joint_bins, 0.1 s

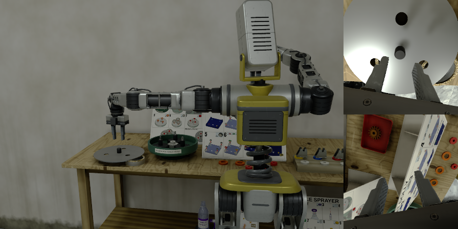R joints 114 -1 -92 42 -72 106 -71, 530 -19 363, 1 0 -100, -90 -44 -1, 45. L joints 79 84 -87 51 94 -84 -46, 331 689 115, 0 0 -100, -22 -98 0, 40. Torso joints 449. Base. Camera -1278 110 594, 96 17 -21, 17 -98 -3

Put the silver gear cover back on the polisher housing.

128 128 128 128 128 128 128 105 121 126 126 126 133 135 126 93 128 128 128 128
